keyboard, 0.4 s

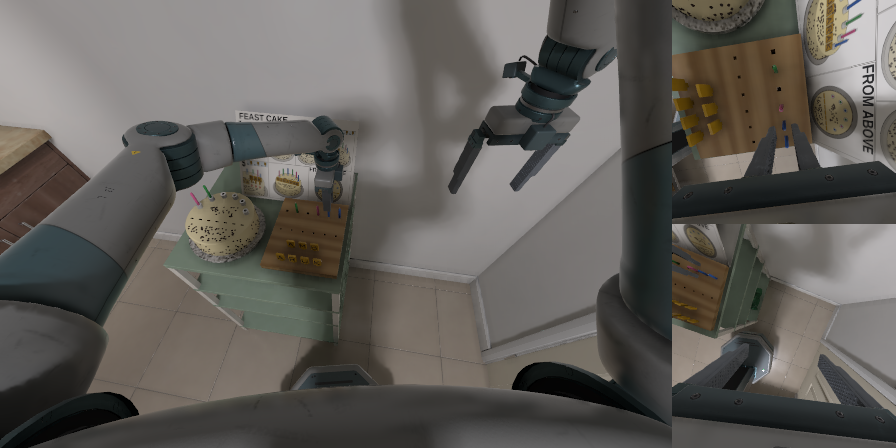R 322 380 380, 0 100 -1, 100 0 6, 128. L -26 621 536, 0 100 0, 16 0 99, 28. Base. Camera 713, 0 81 59, 100 0 0

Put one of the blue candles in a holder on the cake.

L> a1 f14
